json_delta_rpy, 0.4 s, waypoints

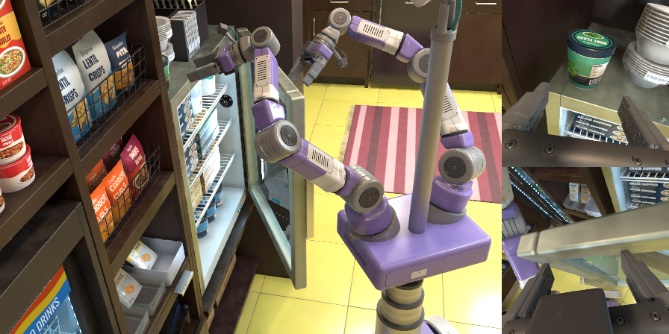R 314 250 741, -31 73 -61, 94 16 -29, 94. L 344 561 820, 35 87 -34, 93 -38 0, 94. Camera -1139 789 1437, 81 -20 -55, -28 -96 -6

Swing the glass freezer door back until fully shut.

{"right": {"position": {"x": 2.9, "y": 72.8, "z": -10.9}, "rotation": {"roll": 5.3, "pitch": -13.6, "yaw": -1.4}}, "left": {"position": {"x": -0.5, "y": 1.3, "z": -0.9}}}
